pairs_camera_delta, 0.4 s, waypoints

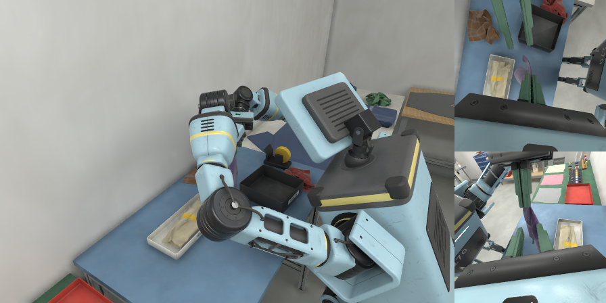R 26 -31 1042, -13 84 -53, -99 -7 13, 27. L 16 0 967, 23 61 76, 84 27 -47, 2. Base. Camera 821, -1 -86 -50

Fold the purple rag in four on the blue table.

R: position x=-3 y=+19 z=-13 | L: position x=+0 y=+0 z=+0 grip=+1 | base forward=+0 left=+0 turn_left=+0.0
